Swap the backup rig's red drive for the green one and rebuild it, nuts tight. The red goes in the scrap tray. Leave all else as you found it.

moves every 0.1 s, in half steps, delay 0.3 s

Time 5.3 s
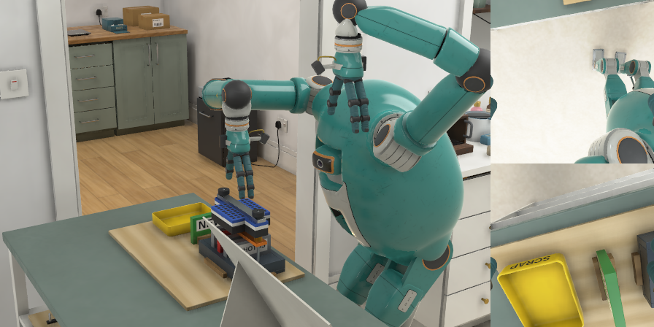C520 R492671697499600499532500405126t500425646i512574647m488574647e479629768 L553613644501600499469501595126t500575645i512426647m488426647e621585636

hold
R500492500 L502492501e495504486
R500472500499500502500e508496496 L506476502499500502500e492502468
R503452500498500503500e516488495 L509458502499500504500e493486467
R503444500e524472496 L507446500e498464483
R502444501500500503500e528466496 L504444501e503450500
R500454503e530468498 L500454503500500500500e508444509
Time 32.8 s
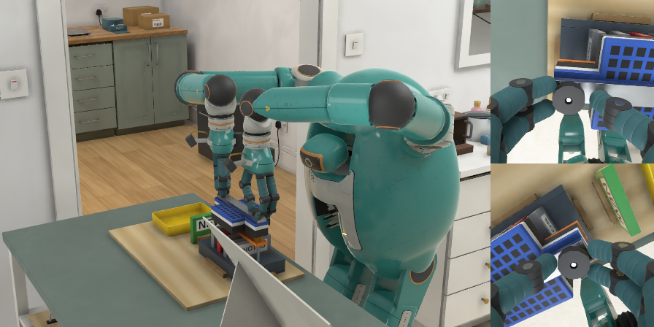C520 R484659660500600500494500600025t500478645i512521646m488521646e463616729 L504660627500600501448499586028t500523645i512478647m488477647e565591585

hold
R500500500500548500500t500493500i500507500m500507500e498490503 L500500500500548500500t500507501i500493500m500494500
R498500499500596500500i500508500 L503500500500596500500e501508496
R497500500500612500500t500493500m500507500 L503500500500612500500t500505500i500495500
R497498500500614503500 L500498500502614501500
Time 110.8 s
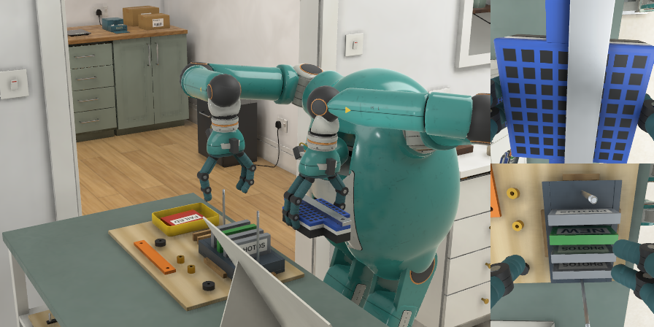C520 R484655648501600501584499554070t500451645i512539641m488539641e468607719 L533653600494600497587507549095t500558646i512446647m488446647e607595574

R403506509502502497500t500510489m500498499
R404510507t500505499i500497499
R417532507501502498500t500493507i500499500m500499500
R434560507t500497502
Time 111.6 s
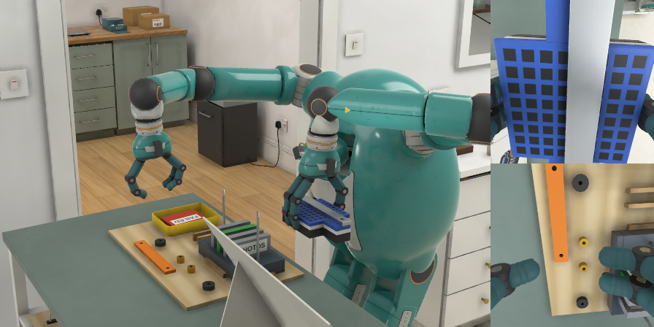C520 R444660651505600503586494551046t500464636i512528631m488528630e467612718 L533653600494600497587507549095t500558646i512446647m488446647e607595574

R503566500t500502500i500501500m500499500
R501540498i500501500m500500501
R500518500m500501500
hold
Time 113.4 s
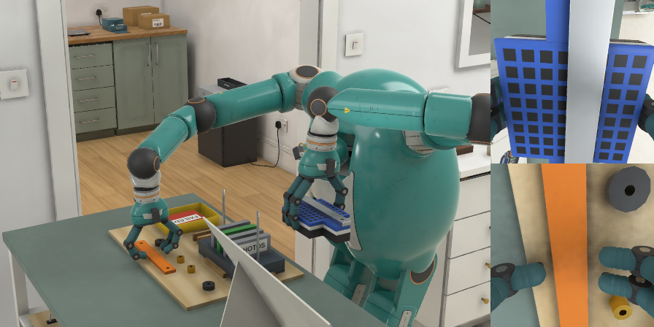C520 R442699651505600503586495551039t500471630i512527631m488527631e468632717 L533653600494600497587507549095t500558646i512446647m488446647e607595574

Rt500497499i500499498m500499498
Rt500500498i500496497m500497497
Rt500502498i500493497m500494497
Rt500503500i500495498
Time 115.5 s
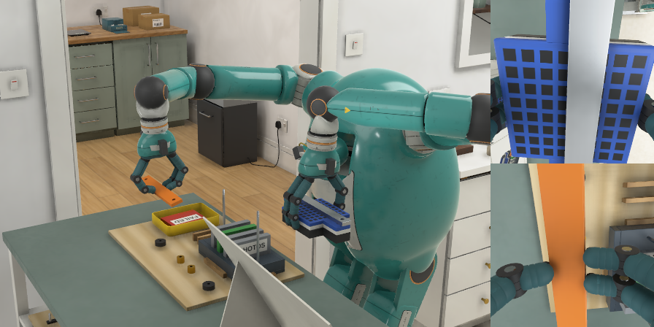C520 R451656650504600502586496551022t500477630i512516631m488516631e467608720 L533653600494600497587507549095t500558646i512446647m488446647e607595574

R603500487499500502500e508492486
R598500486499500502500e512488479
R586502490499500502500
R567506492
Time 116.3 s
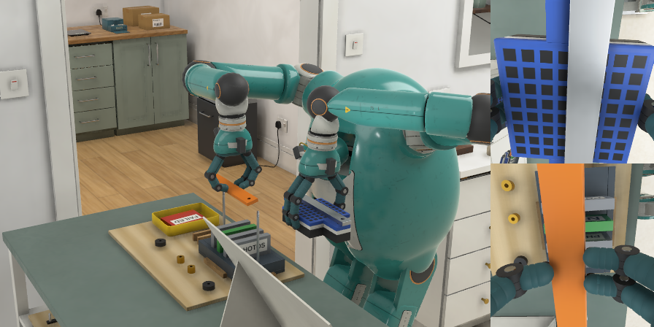C520 R490655645500600500586500551022t500477630i512516631m488516631e470606714 L533653600493600497587507549095t500558646i512446647m488446647e607595574

hold
Rt500509495
hold
hold
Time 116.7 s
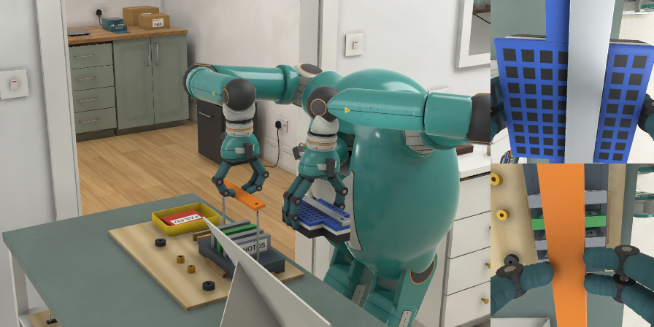C520 R494658644501600501586499551022t500477630i512516631m488516631e470608713 L533653600494600497587507549095t500558646i512446647m488446647e607595574

hold
R498500499
hold
hold
hold
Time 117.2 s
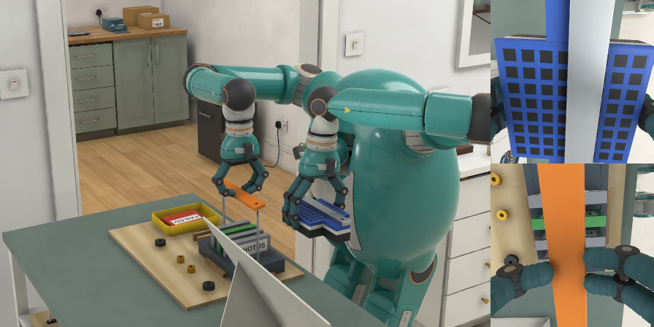C520 R494658644501600500586499551022t500477630i512516631m488516631e470608713 L533653600494600497587507549095t500558646i512446647m488446647e607595574

R501504498
R502508497
R502510497m500495499
R501510498
R502512501
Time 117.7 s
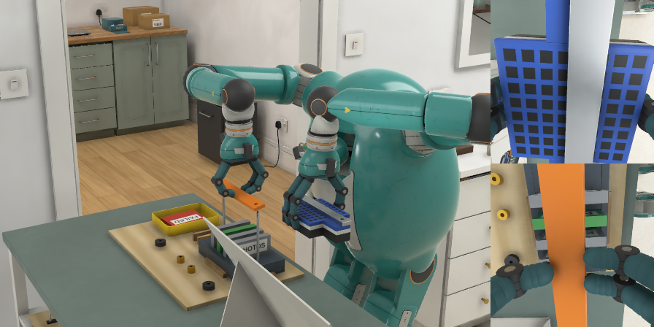C520 R494658644501600500586499551022t500477630i512516631m488516631e470608713 L533653600494600497587507549095t500558646i512446647m488446647e607595574

R502512501
R500510500
R500510500
R500512500
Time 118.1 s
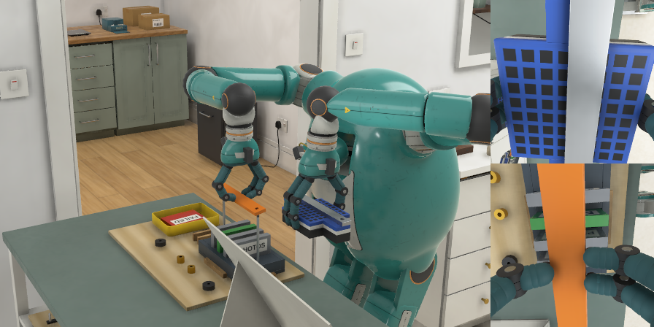C520 R494660643501600501586499551022t500477630i512516631m488516631e470609713 L533653600494600497587507549095t500558646i512446647m488446647e607595574

R497512500
R498512499
R500510500
R500496500
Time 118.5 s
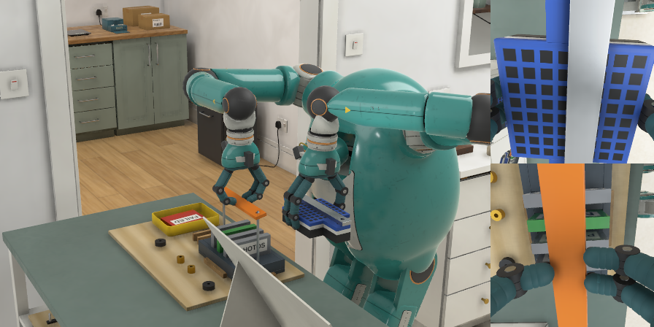C520 R495663644501600500586499551022t500478630i512517631m488517631e470611713 L533653600494600497587507549095t500558646i512446647m488446647e607595574

hold
hold
hold
hold
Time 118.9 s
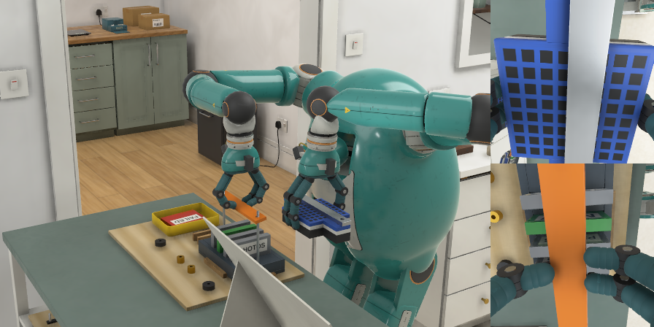C520 R495665644501600501586499551022t500478630i512517631m488517632e470612713 L533653600494600497587507549095t500558646i512446647m488446647e607595574

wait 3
R500500500498498499500
R500500500498496499500
R500500500500500500500
R500502500500506500500m500494497
R500502500500504500500
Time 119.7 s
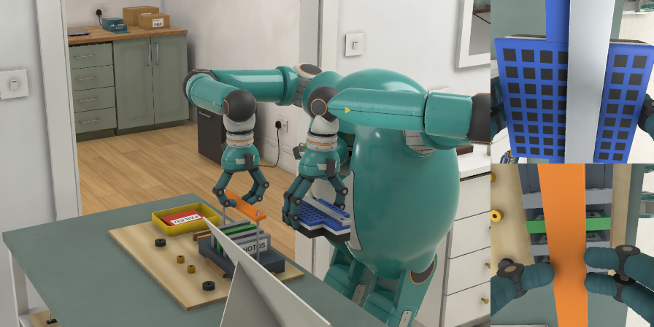C520 R495664644501600500586499551022t500478630i512517631m488517632e470611713 L533653600494600497587507549095t500558646i512446647m488446647e607595574

R497500500500498500500
R499500502
R502500501
R502500501
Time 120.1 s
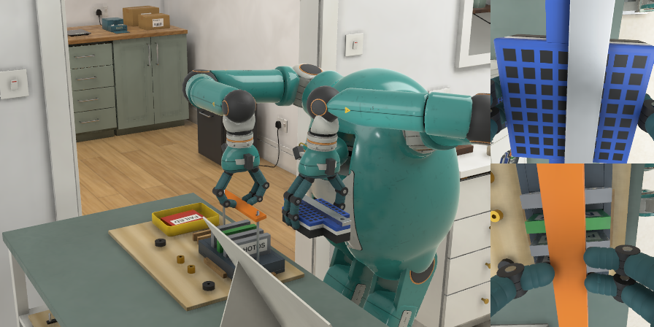C520 R495664644501600500587499550022t500478630i512517631m488517632e470612713 L533653600494600497587507549095t500558646i512446647m488446647e607595574

R499500502
R500500500
R501500498
hold
R500500500
hold
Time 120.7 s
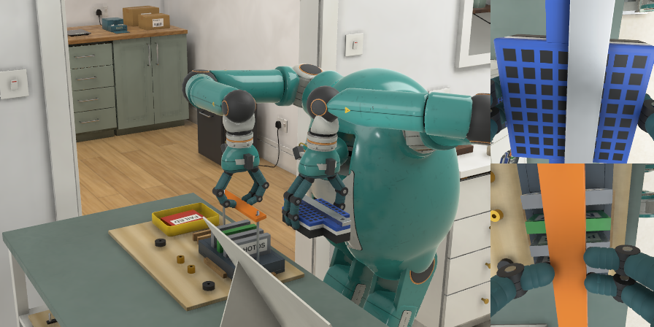C520 R495664644501600500586499551022t500478630i512517631m488517631e470612713 L533653600494600497587507549095t500558646i512446647m488446647e607595574

hold
R500506500
R500514500
R502524501
R500532500
R500538500
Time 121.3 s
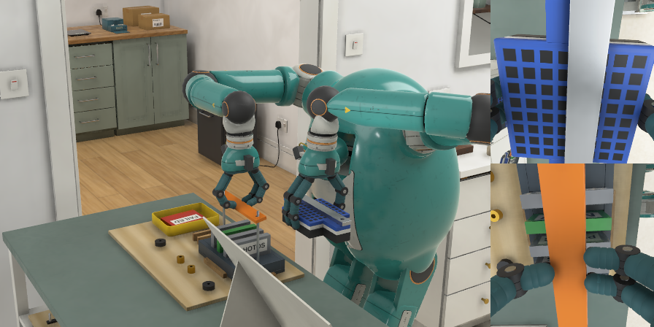C520 R495665644501600500586499551022t500478630i512517631m488517631e470612713 L533653600494600497587507549095t500558646i512446647m488446647e607595574

R500540500
R502538501
R499534502
R499526502
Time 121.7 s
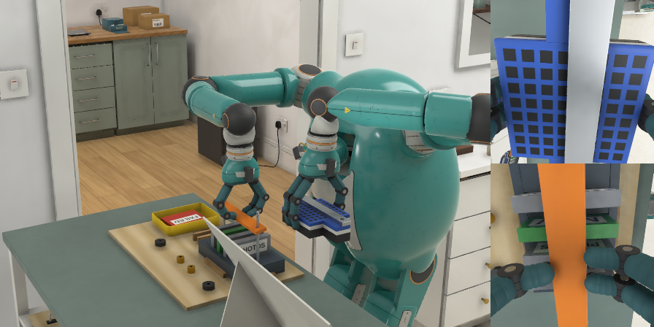C520 R495673644501600500586499551022t500478630i512517631m488517631e469616713 L533653600494600497587507549095t500558646i512446647m488446647e607595574

R500518500t500506497i500496499m500495498
R500510500t500502499i500498499m500498499
R500510500t500499501i500501500m500501500
Rt500497501i500502500m500502500
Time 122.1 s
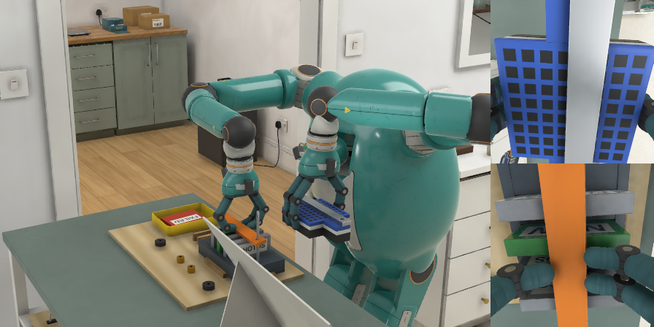C520 R495679644501600500586499551022t500478629i512517631m488517631e469620713 L533653600494600497587507549095t500558646i512446647m488446647e607595574

R500508500t500496502i500503500m500503500
Rt500495501i500504500m500504500
Rt500491501i500511500m500511500
Rt500496499i500512499m500512499
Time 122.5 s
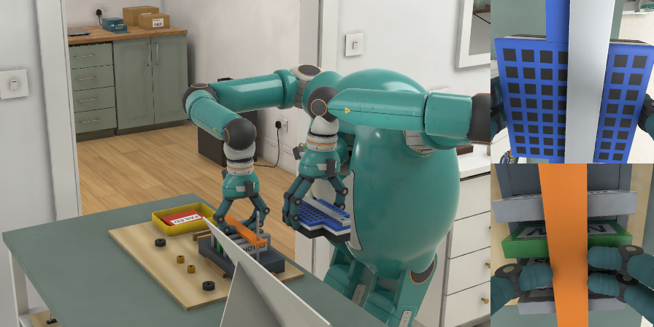C520 R495680644501600500586499551026t500476629i512519631m488519631e469621713 L533653600494600497587507549095t500558646i512446647m488446647e607595574

Rt500499499i500511499m500511499
Ri500507499m500507499
Ri500504500m500504500
R502498501i500500501m500501501
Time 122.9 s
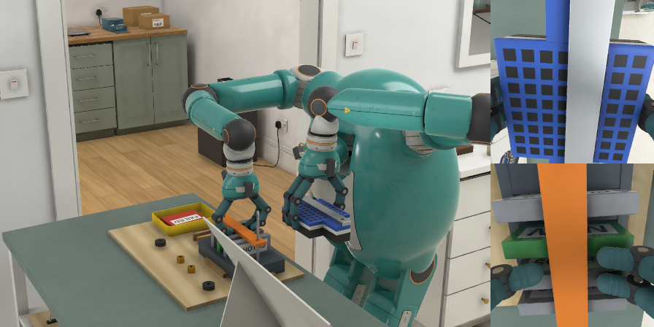C520 R495681644501600500586499551042t500469630i512528630m488528630e469621713 L533653600494600497587507549095t500558646i512446647m488446647e607595574

R500490500i500497501m500497501
R500478500i500496501m500496501
R500462500m500496500
R500452500i500498500
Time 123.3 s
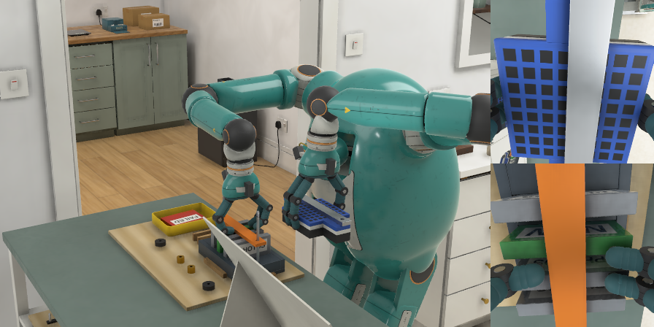C520 R495680644501600500586499551045t500470629i512532630m488533630e469621713 L533653600494600497587507549095t500558646i512446647m488446647e607595574

R499458502e503468500
R499472502500500503500e503476500
R500486500e501490498
Re500498497
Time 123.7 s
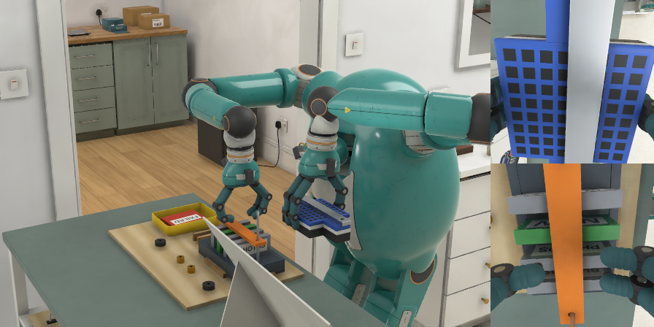C520 R495672644501600500586499551041t500470629i512529631m488529631e469617713 L533653600494600497587507549095t500558646i512446647m488446647e607595574

hold
hold
hold
Rt500495506i500505506m500505506
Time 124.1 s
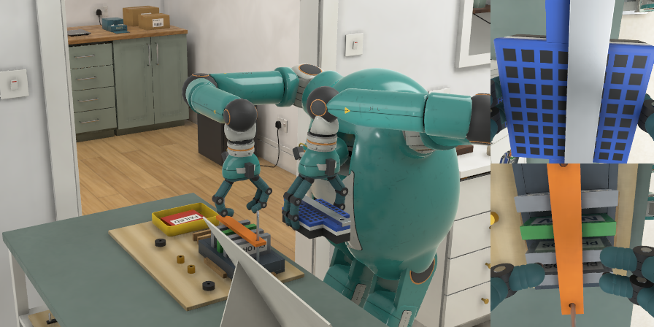C520 R495669644500600500586500551041t500470629i512529631m488528631e469614713 L533653600494600497587507549095t500558646i512446647m488446647e607595574

Rt500483514i500519514m500519514
Rt500467517i500535516m500535516
Rt500463510i500537509m500538509
Rt500473502m500525502
Rt500486498i500512499m500511499
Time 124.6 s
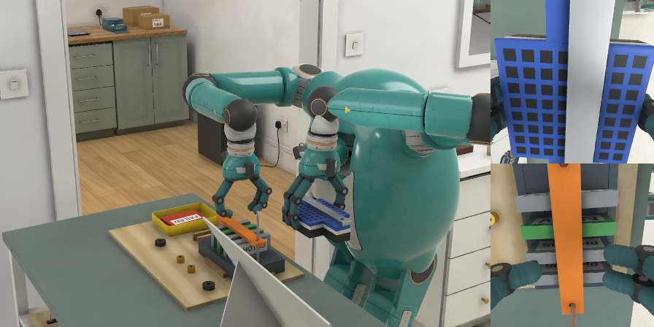C520 R495669644500600500586500551047t500467633i512532635m488532634e469614713 L533653600493600497587507549095t500558646i512446647m488446647e607595574

hold
Ri500501500m500501500
Rt500505500i500496500m500496500
R500496500t500513500i500488500m500488500
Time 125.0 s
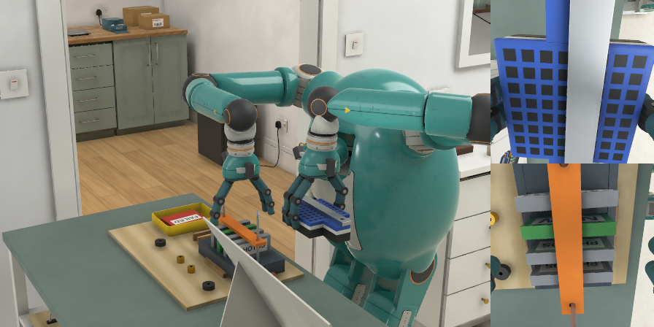C520 R495669644500600500586500551126t500426646i512574647m488573647e469614713 L533653600494600497587507549095t500558646i512446647m488446647e607595574

R500490500t500512500i500489500m500488500
R500480500t500510500i500489500m500489500
R499470502t500507500i500489500m500489500
R496458499i500489500m500489500
R490452497501500498500t500505500i500489500m500489500
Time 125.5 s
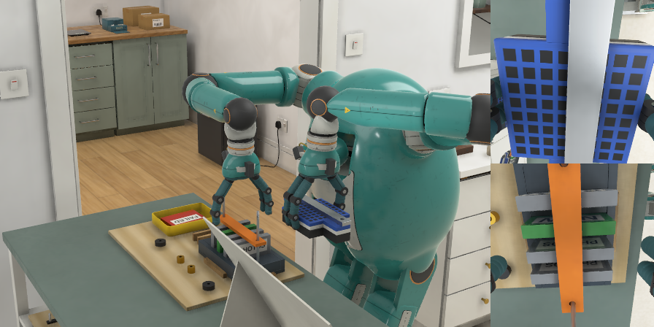C520 R495668644500600500586500551110t500436646i512564647m488563647e470614713 L533653600494600497587507549095t500558646i512446647m488446647e607595574

R476452495t500506500i500489500m500489500
R464458492501500498500t500507500i500489500m500489500
R449470488501500498500t500508500i500489500m500489500
R443484487501500496500t500509500i500489500m500488500
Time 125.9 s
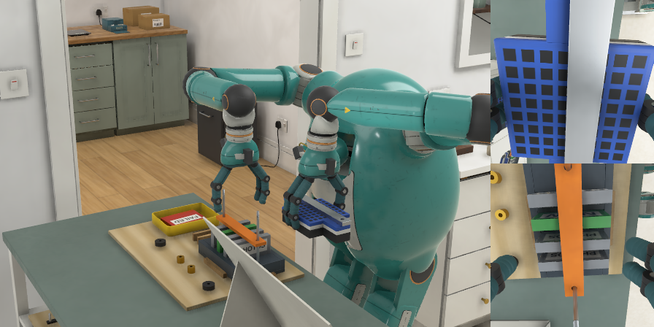C520 R494661643500600500586500551092t500443646i512553647m488552647e470609713 L533653600494600497587507549095t500558646i512446647m488446647e607595574

R439494486t500509500i500488500m500488500
R439500486501500498500t500509500i500488500m500488500
R440506484501498498500t500508500i500487500m500488500
R442512485501498498500t500511500i500494500m500494500
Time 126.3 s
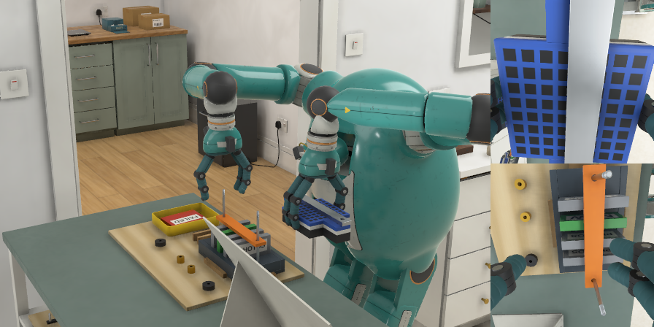C520 R485653641502600501586498551071t500451646i512540647m488539647e471607712 L533653600494600497587507549095t500558646i512446647m488446647e607595574

R448524487501500498500t500512500i500494500m500495500e509506484
R457538489t500513500
R469550492500500500500t500502499i500496499m500496499
R483558496t500505498i500494498m500494498
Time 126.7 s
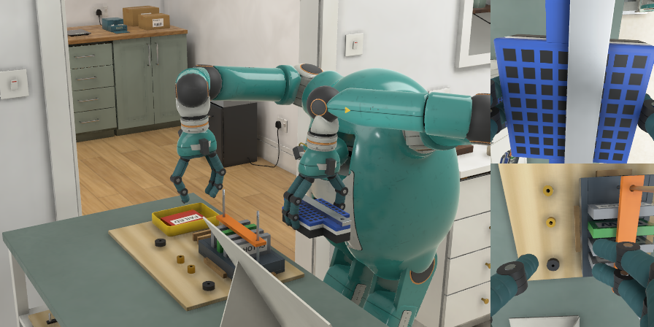C520 R470654638504600502586495551043t500464646i512524647m488524647e472608709 L533653600494600497587507549095t500558646i512446647m488446647e607595574

R494562498t500503499i500499499m500499499
R500562500t500508498i500497499m500497499
R502558501t500510498i500495499m500495499
R500554500t500511497i500493498m500493498
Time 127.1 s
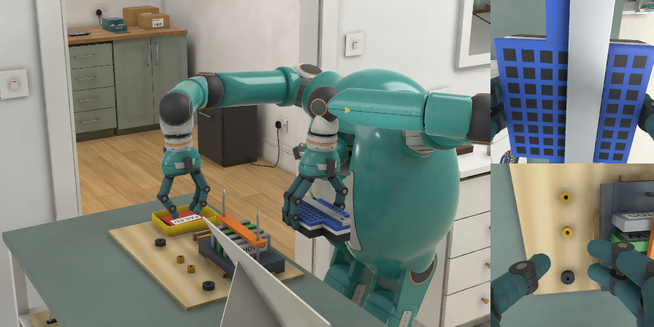C520 R463664636505600503586494551030t500473645i512520646m488520646e473613707 L533653600494600497587507549095t500558646i512446647m488446647e607595574

R500544500t500498502i500504501m500504501
R500534500
R500522500i500506502
R500514500
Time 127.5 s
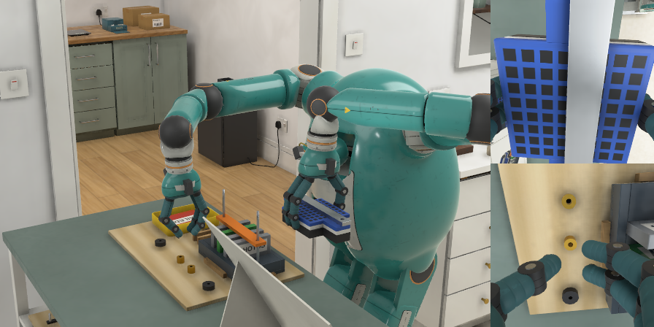C520 R463676636505600503586494551017t500482643i512516645m488516645e473620707 L533653600494600497587507549095t500558646i512446647m488446647e607595574

R500506500
hold
hold
R501506498e501496498
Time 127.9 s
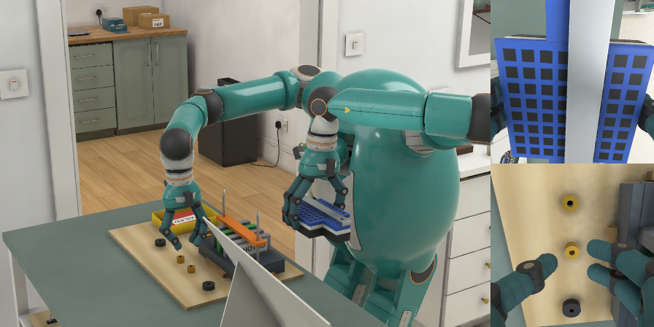C520 R463683636505600503586495551025t500479646i512521647m488521646e473623707 L533653600494600497587507549095t500558646i512446647m488446647e607595574

R502516497
R505530493
R507542490
R507546487
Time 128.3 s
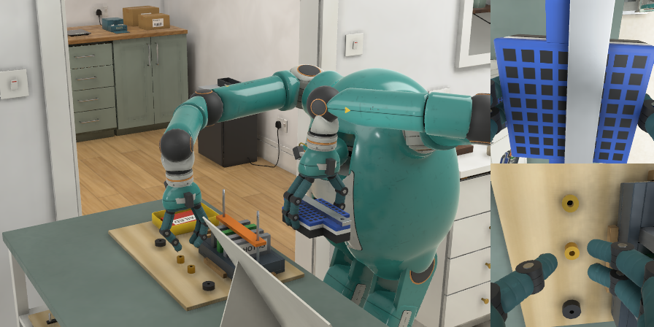C520 R463683636505600503586495551025t500478646i512521647m488521646e473623707 L533653600494600497587507549095t500558646i512446647m488446647e607595574

R507544487500502500500t500505500i500496500m500497500
R507534490i500495500m500496500
R503522495t500505500i500495500
Rt500505500i500495500m500496501
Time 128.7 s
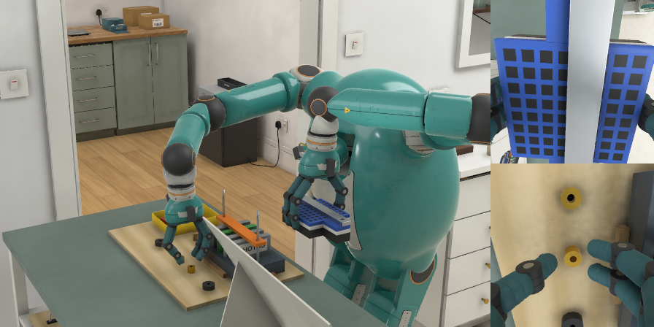C520 R464690634505600503586494552025t500478646i512521647m488521646e475628705 L533653600494600497587507549095t500558646i512446647m488446647e607595574

R503508500t500505500i500495500m500496500
Rt500505500i500495500m500495500
Rt500505500i500494500m500495500
Rt500505500i500494500m500495500
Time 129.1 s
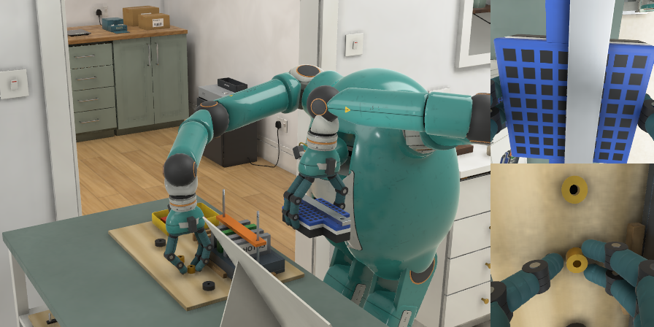C520 R464696632504600502586495551015t500484645i512515647m488517646e476630703 L533653600493600497587507549095t500558646i512446647m488446647e607595574

Rt500503499i500498499m500498499
Rt500508496i500495497m500496497
Rt500513494i500492496m500492496
R506506502t500514494i500491496
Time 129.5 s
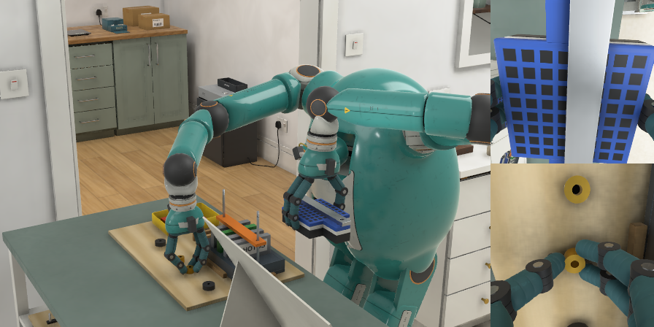C520 R464696632504600502586496551009t500486646i512511648m488513647e476630703 L533653600494600497587507549095t500558646i512446647m488446647e607595574

R506494502
R506480502
R500450500
R497424500
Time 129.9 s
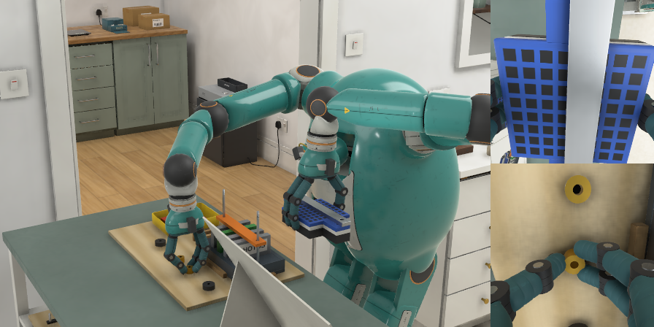C520 R464696632504600502586496551006t500487645i512510646m488511646e476630703 L533653600494600497587507549095t500558646i512446647m488446647e607595574

R499408502e497444500
R499398502
R500392500
R507396500
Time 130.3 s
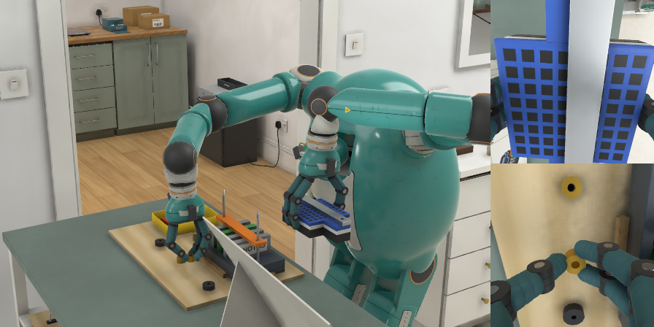C520 R464686632505600502586495551006t500488645i512510646m488512646e475625704 L533653600493600497587507549095t500558646i512446647m488446647e607595574

R527402497
R549416493
R577446489e514464490
R595472487
